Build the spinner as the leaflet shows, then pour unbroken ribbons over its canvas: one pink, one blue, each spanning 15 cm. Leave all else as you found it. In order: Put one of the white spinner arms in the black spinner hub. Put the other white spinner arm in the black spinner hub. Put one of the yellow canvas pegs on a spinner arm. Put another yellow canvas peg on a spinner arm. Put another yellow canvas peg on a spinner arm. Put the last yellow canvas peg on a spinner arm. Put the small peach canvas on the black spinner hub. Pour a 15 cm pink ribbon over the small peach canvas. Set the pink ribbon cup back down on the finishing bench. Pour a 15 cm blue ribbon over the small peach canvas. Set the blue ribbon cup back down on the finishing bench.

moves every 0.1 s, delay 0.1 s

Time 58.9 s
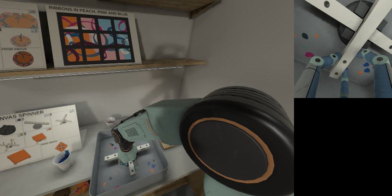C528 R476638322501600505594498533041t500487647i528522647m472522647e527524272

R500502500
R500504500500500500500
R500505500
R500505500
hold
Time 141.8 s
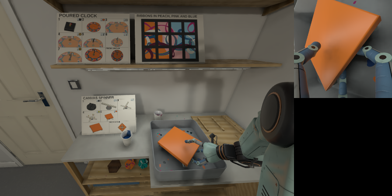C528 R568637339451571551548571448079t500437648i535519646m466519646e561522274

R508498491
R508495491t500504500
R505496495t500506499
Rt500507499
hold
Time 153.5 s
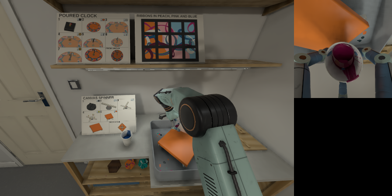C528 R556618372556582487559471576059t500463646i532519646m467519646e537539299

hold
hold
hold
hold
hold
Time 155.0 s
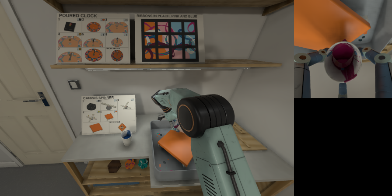C528 R555618371559580487558469576059t500463646i533519646m467518646e536540299

hold
hold
hold
R498499501499500498500
R497499502499500496500
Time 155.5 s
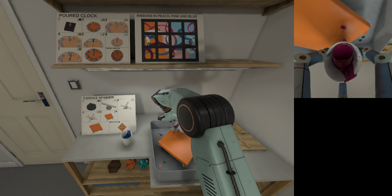C528 R555618371559579487558469576059t500463646i533519646m467518646e535540300

R497500502499500496500i491495498m512495497
R499500499
R499500493
R498500487
R497500484
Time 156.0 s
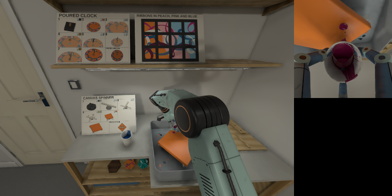C528 R554618370563577486556468576059t500463646i533519646m467519646e534540298

R498499483
R499499484500500499500
R500500484
R500500483
R500499483499501499500
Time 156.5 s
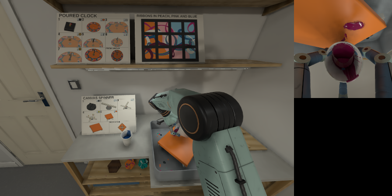C528 R553618361564576487556467576059t500463646i533519646m467520646e535534292

R499499484
R499500484
R499499483
R499500483500500499500
R499500484
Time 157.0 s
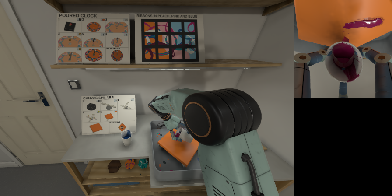C528 R553618352564575486556467576059t500463646i533519646m468520646e535531287

R500500484
R500499484499500500500i491496498m511493496
R499499484
R499499484500500499500
R499500483
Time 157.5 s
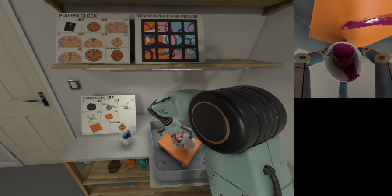C528 R553618342565574486555466576059t500463646i533519646m468519646e536526280

R500500484
R500500484
R499499483499500499500
R499499484499500500500
R502500491501501506500
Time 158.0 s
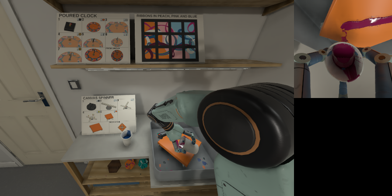C528 R552618333566574486554466577059t500463646i533519646m468519646e537523274

R504500496503501511500
R505497499503500514500
R504496499503500514500
R502497500502500508500
hold
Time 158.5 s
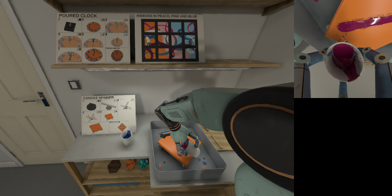C528 R553617332551585489561473575059t500463646i533520646m468519646e542519266

hold
hold
hold
Ri492494498m510493497
R502499500500500502500
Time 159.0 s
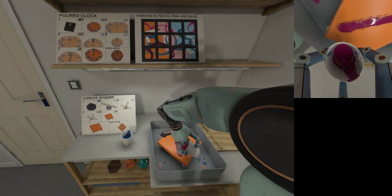C528 R554617332549586490561474575059t500463646i533520646m468519646e542519266

R508497499500500506500
R510495500501501509500
R506494503503501512500
R500493511505503513500
R495493522506507513500
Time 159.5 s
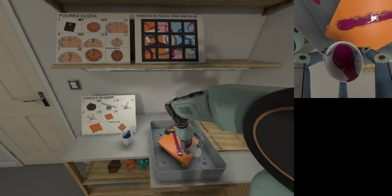C528 R556615332537592491565481574059t500463646i533518646m468519646e544518261

R492493531506510514500
R490494534506511514500
R490494534507511514500
R491494533507511514500
R490494533506511513500
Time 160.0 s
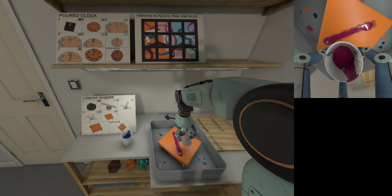C528 R550612350508600499582494557059t500463646i533519646m468519646e545520270

R489494535506511513500
R488495539507513512500
R486496545507514510500
R484497548506514508500
R482499550505515507500
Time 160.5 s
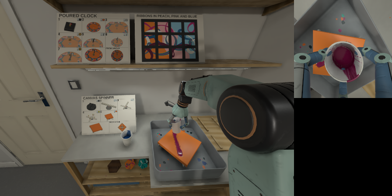C528 R543608372488599511593507536059t500463646i533519646m468519646e547527283

R482500550504515505500
R482500551504515503500
R481501551504515502500
R481504550504515502500i491496498m509492497
R483512545505514502500
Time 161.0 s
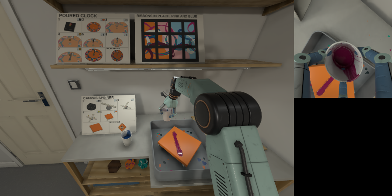C528 R533608400485597521599513510059t500463646i533519646m468519646e545542303

R485523536507514503500
R486531529508513504500
R488534525509512504500
R490536522508510503500
R492533518506506501500i492493498m511495498
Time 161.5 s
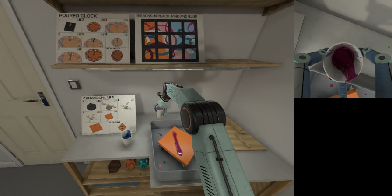C528 R526623419486592535597519487060t500463646i533520646m466518646e542552311

R495529514503503501500
R496522509
R498517505501500500500
R499513502
R500509500
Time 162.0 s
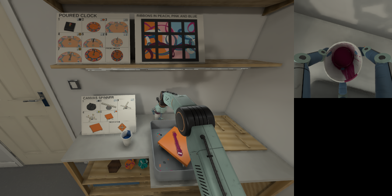C528 R524636425487591540596521484060t500463646i534519646m467518646e541559316

hold
hold
hold
hold
hold
